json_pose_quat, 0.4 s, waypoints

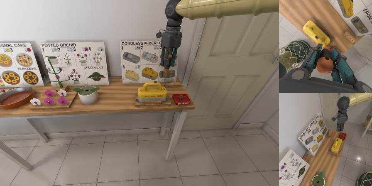R 750 -40 252, 2 1 -100, 64 -77 1, 30. Camera 136 13 514, 78 12 -61, 16 -99 0
{"arm": {"position": [0.750, -0.040, 0.252], "rotation": [0.000, -0.941, -0.339, -0.011], "gripper": 0.030}}

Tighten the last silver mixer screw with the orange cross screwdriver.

{"arm": {"position": [0.748, -0.041, 0.252], "rotation": [-0.004, -0.705, -0.709, -0.008], "gripper": 0.021}}
